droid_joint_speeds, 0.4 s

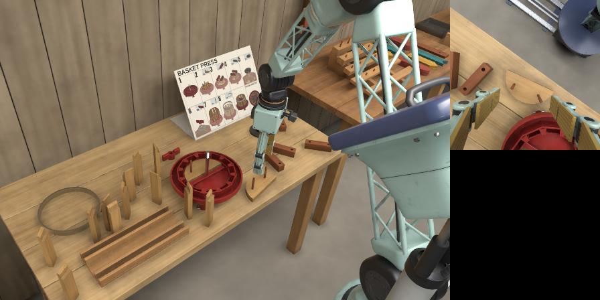R joints 16 27 120 0 33 136, 631 -179 138, 0 0 -100, -46 89 0, 105. Torso joints 23. Base. Camera -66 687 1096, 55 -53 -64, -66 -75 6

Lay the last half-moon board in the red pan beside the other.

[-0.01, 0.06, 0.04, 0.01, -0.10, 0.61, 0.40, 0.000, 0.000, 0.000, 0.000]
